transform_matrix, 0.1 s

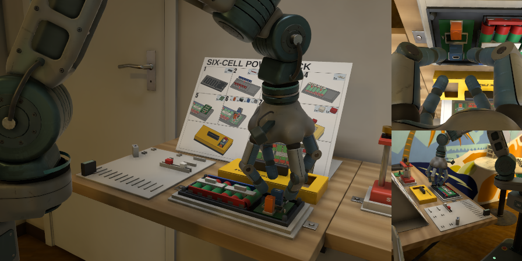R 361 -499 858, 19 -8 -98, 88 46 13, 50, tips 0 -35 157, 35 0 157, 0 34 157, -34 0 157. Base. Camera -248 -485 1095, 94 23 -24, 24 -97 2
matrix: -0.436 0.880 0.190 0.361 0.886 0.456 -0.079 -0.499 -0.156 0.134 -0.979 0.858; gripper: 0.050; thumb: 0.000 -0.035 0.157; index: 0.035 0.000 0.157; middle: 0.000 0.034 0.157; ring: -0.034 0.000 0.157
base: 0.000 0.000 0.000

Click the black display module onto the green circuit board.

matrix: -0.503 0.840 0.202 0.363 0.850 0.523 -0.059 -0.477 -0.155 0.142 -0.978 0.877; gripper: 0.062; thumb: 0.000 -0.041 0.157; index: 0.041 0.000 0.157; middle: 0.000 0.040 0.157; ring: -0.040 0.000 0.157
